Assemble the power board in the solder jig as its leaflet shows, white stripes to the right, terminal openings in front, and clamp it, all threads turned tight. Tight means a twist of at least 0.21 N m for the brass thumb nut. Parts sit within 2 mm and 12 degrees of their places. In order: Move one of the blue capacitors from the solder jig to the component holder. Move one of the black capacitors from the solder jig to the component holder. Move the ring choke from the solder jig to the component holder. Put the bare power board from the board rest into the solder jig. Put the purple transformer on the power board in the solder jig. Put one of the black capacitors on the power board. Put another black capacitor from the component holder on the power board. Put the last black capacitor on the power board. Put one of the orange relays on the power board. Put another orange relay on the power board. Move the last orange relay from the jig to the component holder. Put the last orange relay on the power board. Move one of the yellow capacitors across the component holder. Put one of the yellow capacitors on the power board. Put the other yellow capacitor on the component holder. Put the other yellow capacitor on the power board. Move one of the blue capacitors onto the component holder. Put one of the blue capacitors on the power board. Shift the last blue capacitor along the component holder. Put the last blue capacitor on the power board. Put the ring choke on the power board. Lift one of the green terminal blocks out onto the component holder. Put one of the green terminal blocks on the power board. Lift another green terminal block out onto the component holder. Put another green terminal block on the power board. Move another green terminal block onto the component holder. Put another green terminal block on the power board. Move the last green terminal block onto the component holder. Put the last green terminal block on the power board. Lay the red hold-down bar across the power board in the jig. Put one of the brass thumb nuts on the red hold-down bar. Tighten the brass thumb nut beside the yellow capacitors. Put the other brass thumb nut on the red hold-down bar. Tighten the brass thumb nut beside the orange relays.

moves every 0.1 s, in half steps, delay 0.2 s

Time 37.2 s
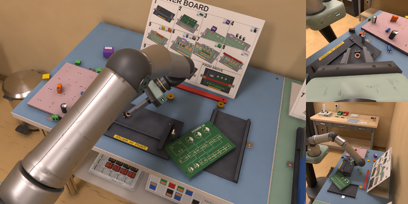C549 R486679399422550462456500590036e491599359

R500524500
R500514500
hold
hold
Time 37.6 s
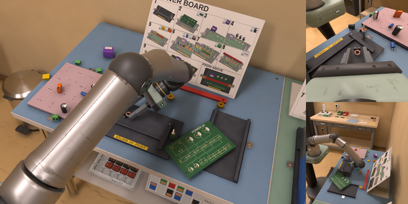C549 R486686399423550461455500589036e491603361

R502500500500500500464
hold
R500500500
hold
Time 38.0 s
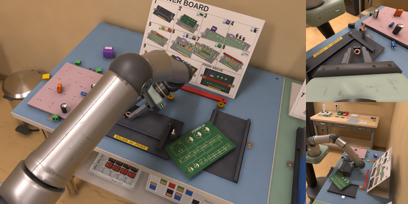C549 R486686399423550461455500589021e492603361

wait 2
R500494500
R500488500
R500478500500500498500
R498470500498502494500
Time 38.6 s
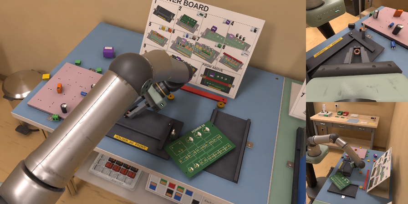C549 R486685399423550461455500589021e491602360

R494462502497502486500
R488452505496502478500
R471442510495504464500
R455438515494508449500
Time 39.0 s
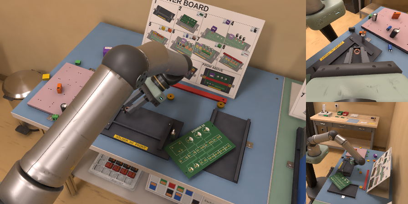C549 R484676399428557461457507590021e486593358

R436444521493512435500
R426454527493516427500
R418468528495518425500
R416480528499520426500
